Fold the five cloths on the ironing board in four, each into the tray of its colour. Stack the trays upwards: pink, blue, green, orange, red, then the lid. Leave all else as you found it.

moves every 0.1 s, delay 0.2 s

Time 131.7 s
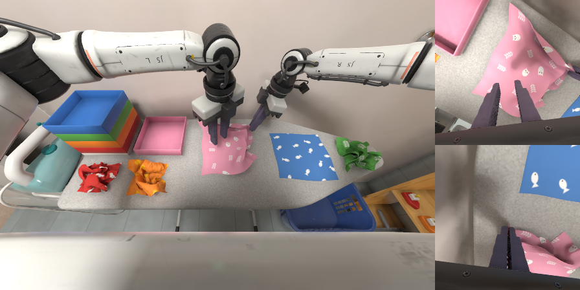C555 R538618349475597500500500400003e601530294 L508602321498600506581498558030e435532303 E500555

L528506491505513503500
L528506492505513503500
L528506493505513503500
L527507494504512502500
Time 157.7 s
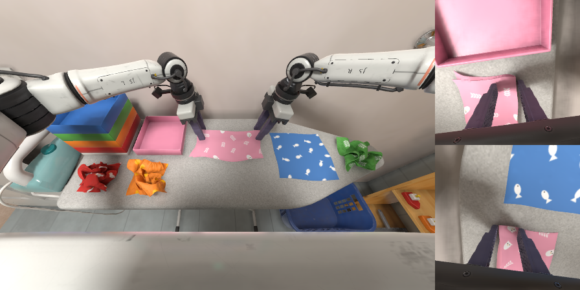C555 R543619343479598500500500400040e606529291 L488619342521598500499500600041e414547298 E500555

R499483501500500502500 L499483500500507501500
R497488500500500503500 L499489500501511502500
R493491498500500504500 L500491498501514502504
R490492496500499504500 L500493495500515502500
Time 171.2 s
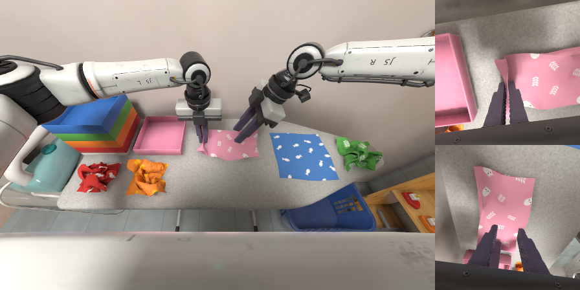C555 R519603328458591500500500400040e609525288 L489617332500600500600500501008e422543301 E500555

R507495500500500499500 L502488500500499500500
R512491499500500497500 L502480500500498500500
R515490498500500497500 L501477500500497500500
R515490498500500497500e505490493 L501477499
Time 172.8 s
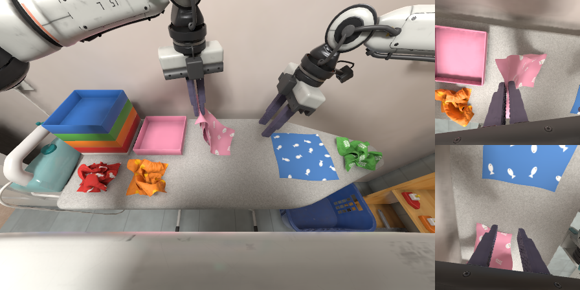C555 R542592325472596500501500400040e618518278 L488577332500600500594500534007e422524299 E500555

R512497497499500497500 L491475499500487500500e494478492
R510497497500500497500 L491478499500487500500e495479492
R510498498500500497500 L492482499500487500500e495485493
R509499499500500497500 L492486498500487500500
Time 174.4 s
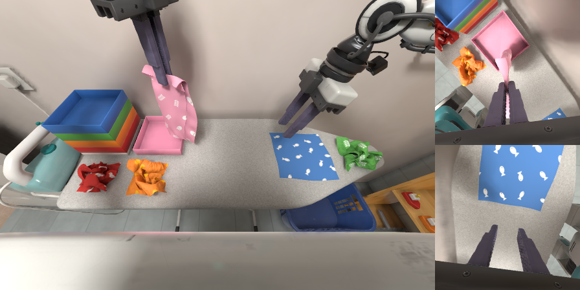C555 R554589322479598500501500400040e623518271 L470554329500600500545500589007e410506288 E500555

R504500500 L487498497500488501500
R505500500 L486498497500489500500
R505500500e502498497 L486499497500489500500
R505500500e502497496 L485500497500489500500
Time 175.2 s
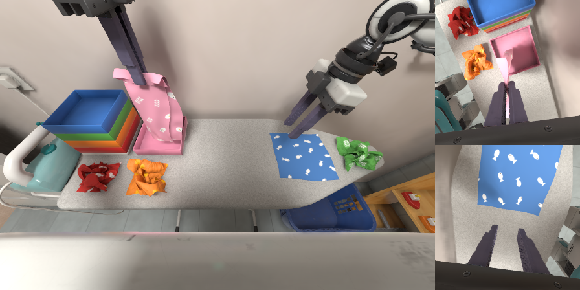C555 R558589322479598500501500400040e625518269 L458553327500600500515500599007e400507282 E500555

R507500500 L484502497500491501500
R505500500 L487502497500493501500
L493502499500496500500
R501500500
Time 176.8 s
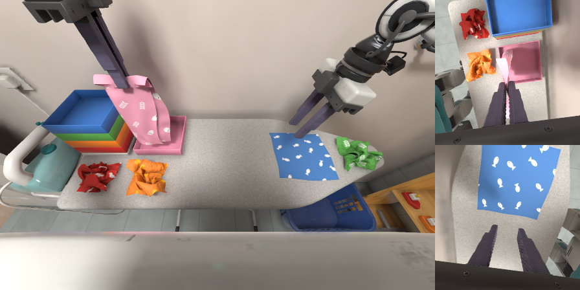C555 R561589322480598500501500400040e627519267 L450554325500600500500500600007e395508279 E500555

hold
hold
hold
hold
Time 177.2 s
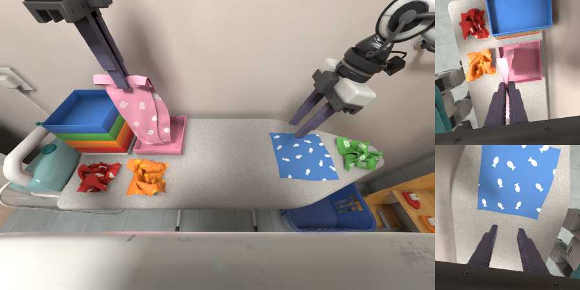C555 R561589322480598500501500400040e627519267 L450554325500600500500500600007e395508279 E500555

hold
hold
L500506496
L501513492
L501516492e494503496
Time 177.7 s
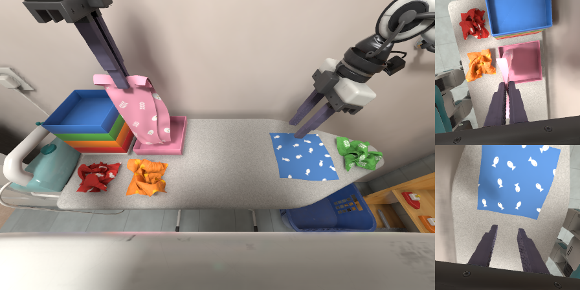C555 R561589322480598500501500400040e627519267 L450556324500600500500500600007e394509278 E500555

L501515495
L501514499
L500515503
L500514510
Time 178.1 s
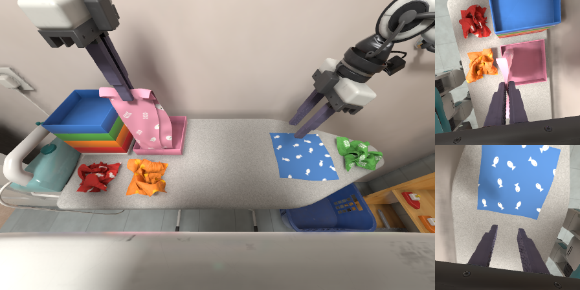C555 R561589322480598500501500400040e627519267 L451563322500600500500500600007e392511278 E500555

L500513516
L500512519
L500513518
L500515517502500500500
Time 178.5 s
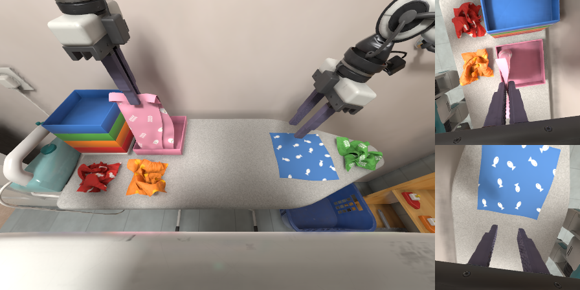C555 R561589322480598500501500400040e627519267 L451568328500600500500500600007e394513281 E500555

L500516516503500500500
L500515515503500500500
L500516515503500500500
L500516515503500500500
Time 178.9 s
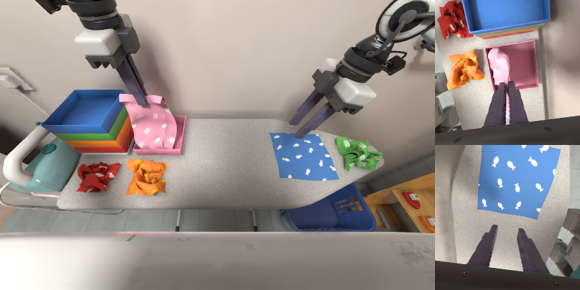C555 R561589322480598500501500400040e627519267 L451575336500600503500497600007e396516283 E500555

L500515515503500500500
L500515514503500499500
L500515513503500500500
L500514512503500500500
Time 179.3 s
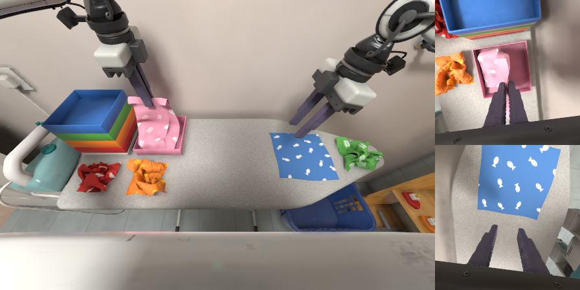C555 R561589322480598500501500400040e627519267 L451582342500600507500493600007e397519285 E500555

L501513512503500500500e502502502
L500512511503500500500
L500510509
L500507505501499500500
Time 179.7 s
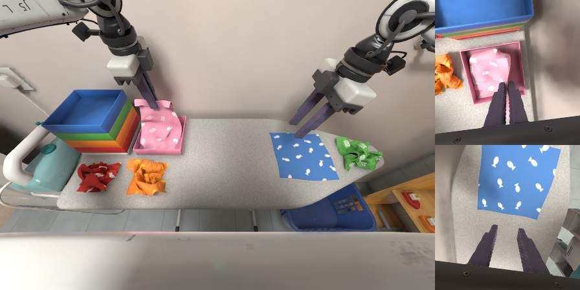C555 R561589322480598500501500400040e627519267 L451588347500599511500489599007e398521286 E500555

hold
L500500500501500500500
L500499500
hold
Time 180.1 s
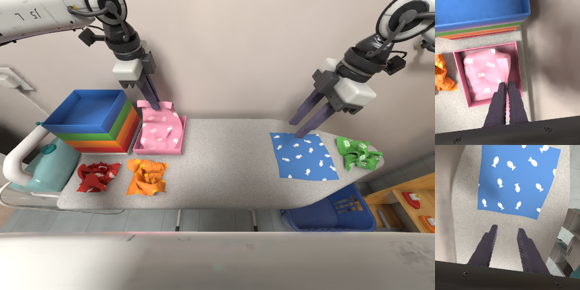C555 R561589322480598500501500400040e627519267 L451589348500599512500488599007e398522287 E500555

hold
hold
L500507500501500500500
L499513499
L499516498501500499500
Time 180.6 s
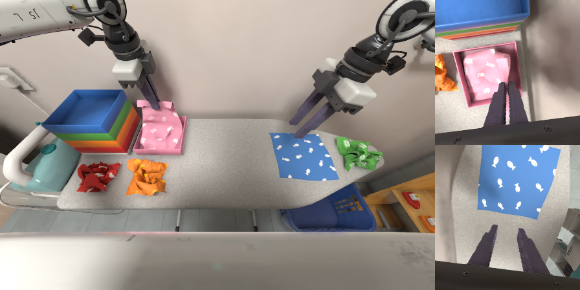C555 R561589322480598500501500400040e627519267 L451590348500599513500487599007e397522287 E500555

L500515497502500499500
L500513493502500500500
L499511488502500500500
L499510484502500500500
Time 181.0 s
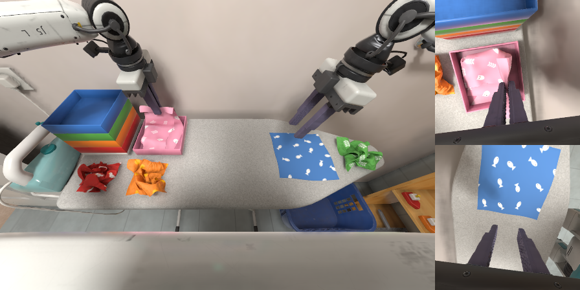C555 R561589322480598500501500400040e627519267 L451596347501599515500485599007e395525286 E500555

L499510481502500500500
L499511482
L498513484
L498515486
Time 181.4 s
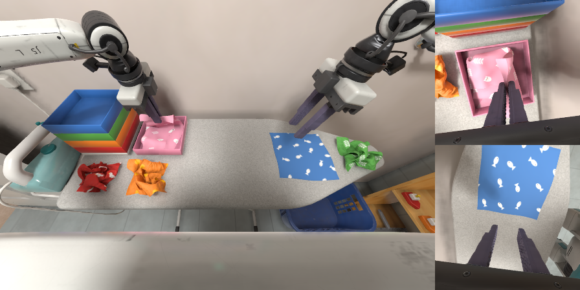C555 R561589322479598500501500400040e627519267 L450601339500598518500482598007e390527282 E500555

L499516487
L499516488
L499516490
L499516492e497504498
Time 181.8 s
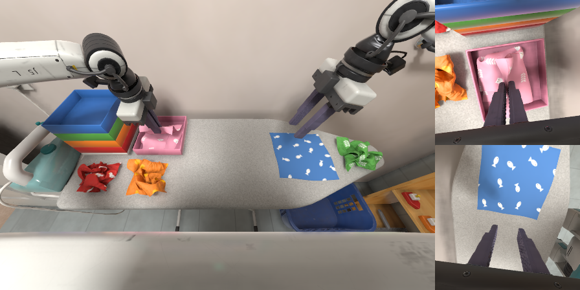C555 R561589322480598500501500400040e627519267 L450607334500598518500482598007e388529280 E500555

L499516494e497503498
L500515495e498503499
L500514496
L500508498
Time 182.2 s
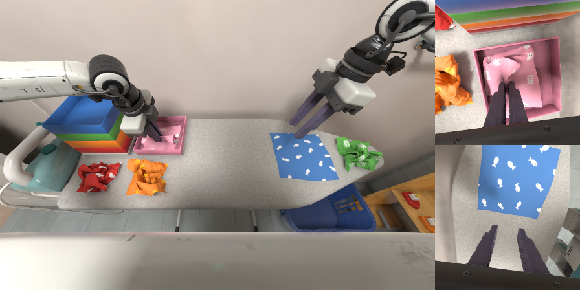C555 R561589322480598500501500400040e627519267 L449615330500598517500483598007e387532279 E500555

hold
hold
hold
hold
L500500500500500500518
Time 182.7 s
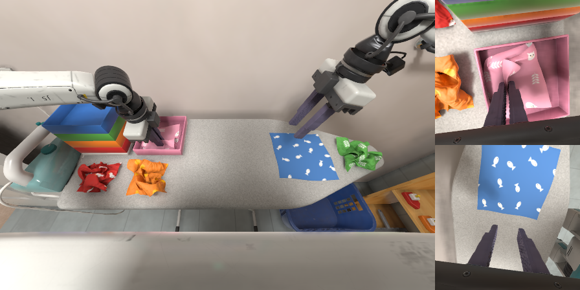C555 R561589322480598500501500400040e627519267 L449617330500598517500483598007e387532280 E500555

hold
hold
hold
hold
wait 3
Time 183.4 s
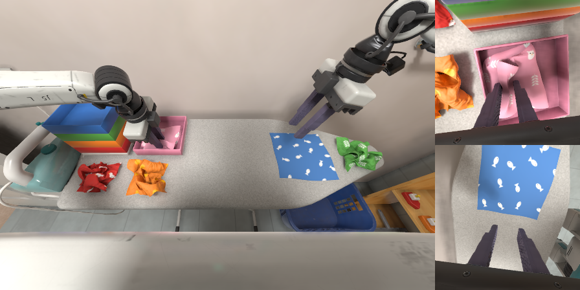C555 R561589322480598500501500400040e627519267 L449617330500598518500482598025e387532280 E500555

L499491498
L499481496
L500473497498500500500
L501471499495500500500
L501470500493500500500
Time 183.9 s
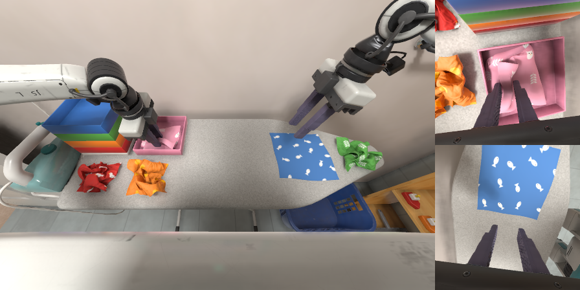C555 R561589322480598500501500400040e627519267 L449610329500599516500484599025e386530278 E500555

L500469501493500500500
L498468502494500501500
L496469502495500501500
L494471504497500500500
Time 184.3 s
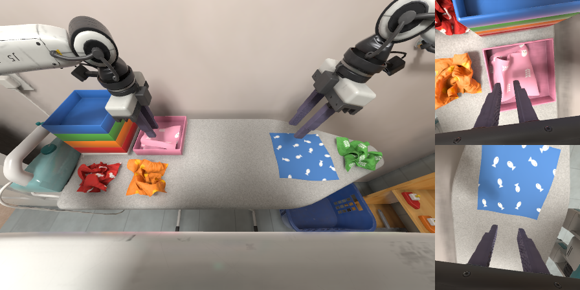C555 R561589322480598500501500400040e627519267 L449596329500600507500493600025e389525280 E500555

L492473504497500500500
L490475504497499500500e502488498
L491479504497500500500
L494488502
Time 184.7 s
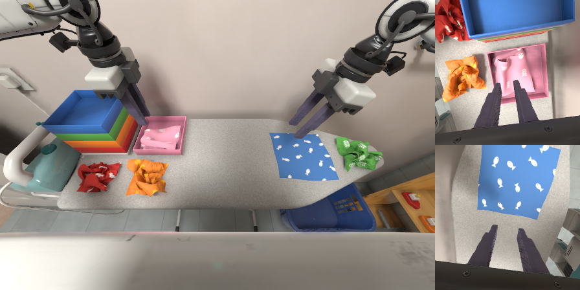C555 R561589322480598500501500400040e627519267 L446584330500600502499498600025e389520279 E500555

hold
L500500500
hold
hold
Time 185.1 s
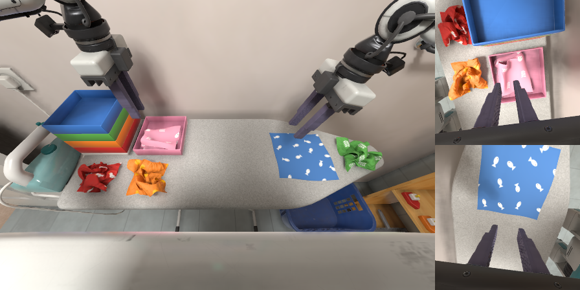C555 R561589322480598500501500400040e627519267 L444581331500600500500500600025e390519279 E500555

hold
L497508503500499501496
L494516506500499502491
L492522507500500503500
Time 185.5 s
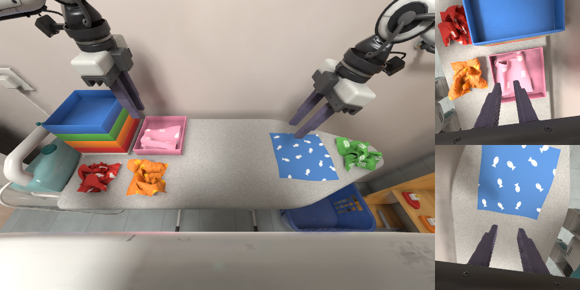C555 R561589322480598500501500400040e627519267 L444582331500600500499500600025e390519279 E500555

L493523507500500503485
L493524506500500503500
L493525506500500503500
L494527504500500503500
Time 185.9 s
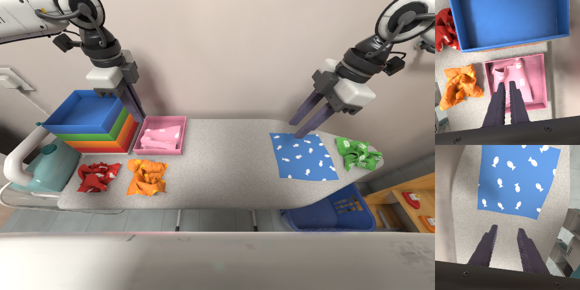C555 R561589322480598500501500400040e627519267 L440592334495600500499500600009e391523281 E500555

L495527503501500503500
L496527501501500502500
L497526500500500501503
L497526500500500500503
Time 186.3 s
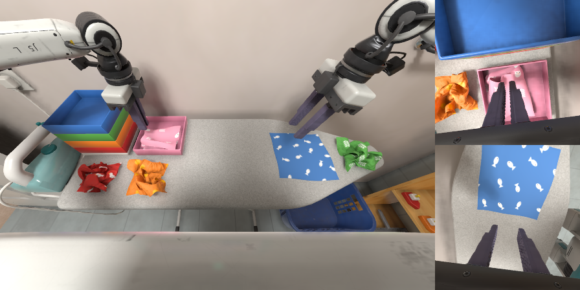C555 R561589322480598500501500400040e627519267 L438605335491600500499500600009e391528283 E500555

L498525500500500500503e501507502
L499523500500500500503
L500518501501500500495
L500511500
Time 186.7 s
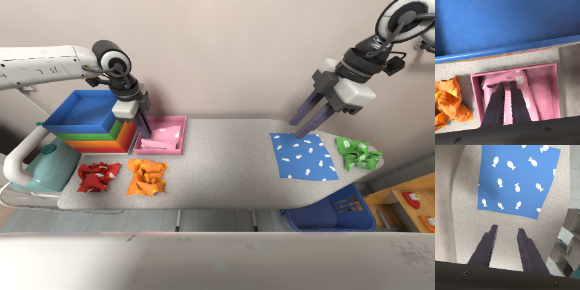C555 R561589322480598500501500400040e627519267 L437615335491600500499500600013e392531284 E500555

hold
hold
hold
hold
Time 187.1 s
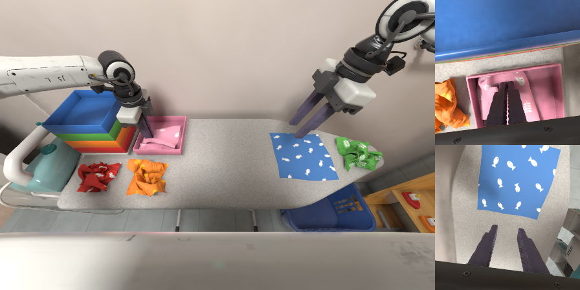C555 R561589322480598500501500400040e627519267 L437617335491600500499500600005e391532284 E500555

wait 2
L500501504
L500502508499500500500
L500502510
L500502511
L500502511
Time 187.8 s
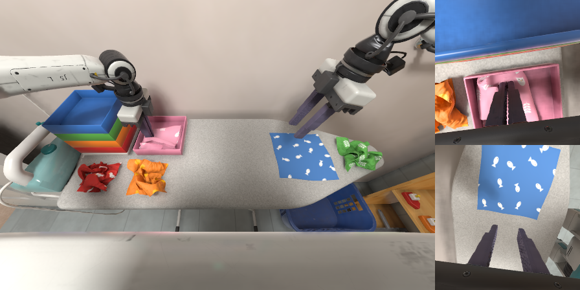C555 R561589322480598500501500400040e626519267 L437618338491600499499501600004e393533286 E500555

L500502511
L500501511
L499501509
L499501506
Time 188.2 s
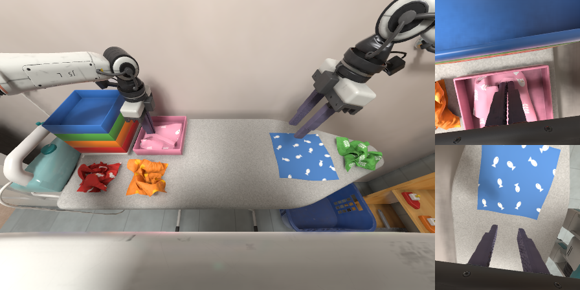C555 R561589322480598500501500400040e627519267 L437618342491600499499501600004e396533288 E500555

hold
hold
hold
L500490501
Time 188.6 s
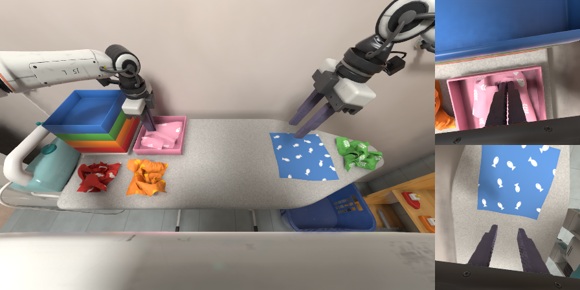C555 R561589322480598500501500400040e627519267 L437618344491600499499501600004e397534288 E500555

L500479502500501499509
L501474501
L503474498500500498527
L509476492500500496500
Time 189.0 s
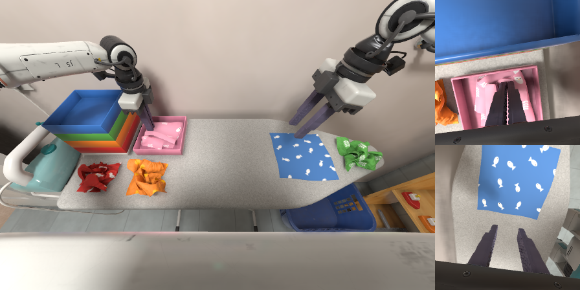C555 R561589322480598500501500400040e627519267 L438609345492600500500500600008e396531287 E500555

L515480486500500495527
L519483482500500496500
L520487481500500496500e495492494
L513493488
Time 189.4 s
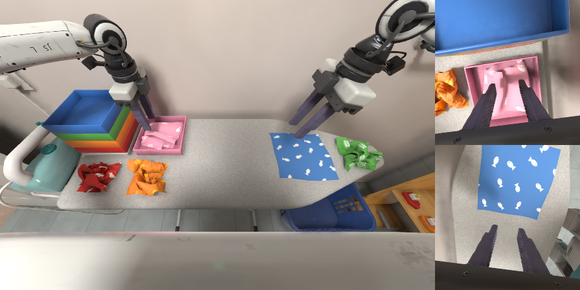C555 R561589322480598500501500400040e627519267 L443601339498600500500500600046e393528285 E500555

hold
L500501499
hold
L500501500500501500500
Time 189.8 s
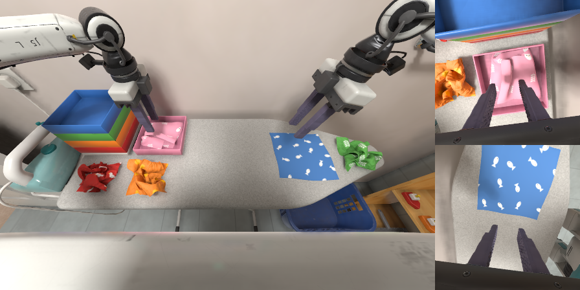C555 R561589322480598500501500400040e627519267 L447600336500600500500500600046e393526284 E500555

L501508501500505500500
L502515501500509500500
L502520500500511500500
L502522500500512500500
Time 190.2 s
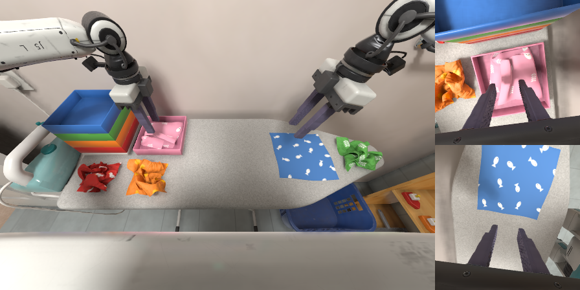C555 R561589322480598500501500400040e627519267 L447603336500600500507500600046e393528284 E500555

L501523500500509500500
L500523500500505500500
L500521501
L500518501
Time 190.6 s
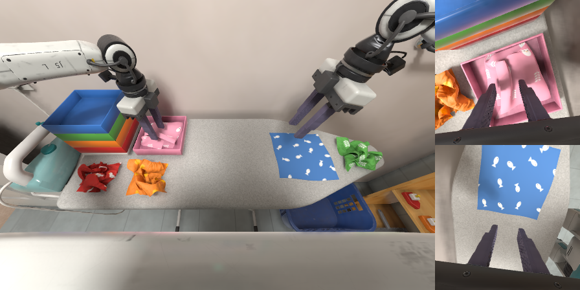C555 R561589322480598500501500400040e627519267 L447613336500600500520500598046e393532286 E500555

L500511500
hold
hold
hold
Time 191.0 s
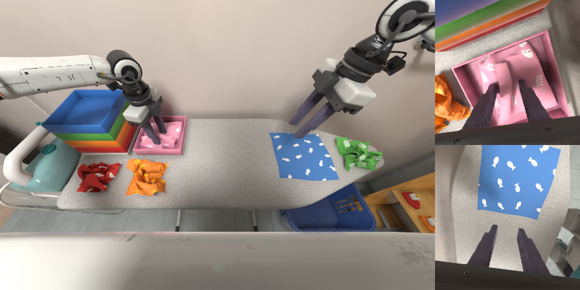C555 R561589322480598500501500400040e627519267 L448618336500600500521500598046e394534286 E500555

hold
L500500500500500500490
L500500500500500500490
L500500500500500500490
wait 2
L500500500500500500494
hold
